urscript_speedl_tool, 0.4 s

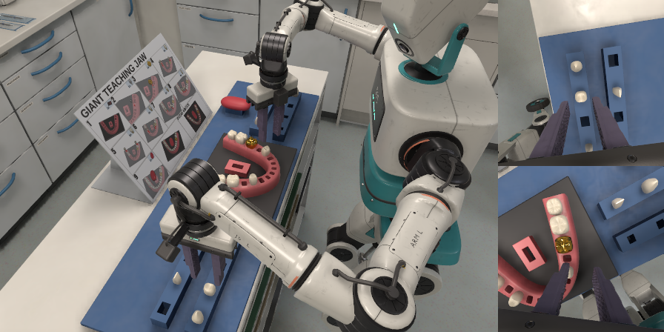R 59 690 824, -1 100 1, 82 0 57, 39. L -80 682 388, 0 100 0, -95 0 31, 38. Base. Camera 799, 0 70 71, 100 0 0

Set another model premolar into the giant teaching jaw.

speedl(in_tool([0.169, 0.225, 0.000, 0.00, -0.01, 0.89]), a=5) # right
rq_move(178) # right
speedl(in_tool([0.000, 0.000, 0.000, 0.00, 0.00, 0.00]), a=5) # left
rq_move(179) # left
set_base([0.000, 0.000, 0.000])
